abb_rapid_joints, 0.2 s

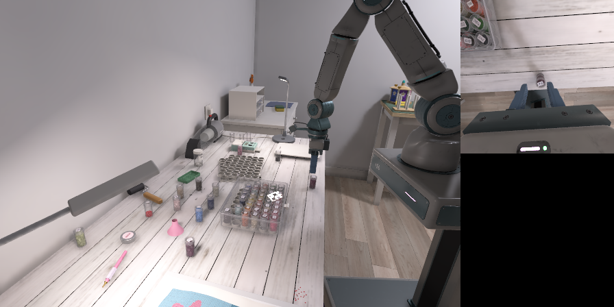R joints 14 31 -12 137 28 14 -39, 365 -146 842, 0 0 -100, -23 -97 0, 40. Torso joints 542. Base. Camera 629 805 1276, 4 -93 -37, -100 -5 0
MoveAbsJ [14.5,31.4,-12.3,137.0,28.2,13.7,-39.4], vmax, fine, tool0;
g_MoveTo 40.2;
Set_torso [541.9];
Set_base [0.0,0.0,0.0];

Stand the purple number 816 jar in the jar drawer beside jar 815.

MoveAbsJ [16.9,32.5,-10.8,137.5,28.5,12.0,-40.8], vmax, fine, tool0;
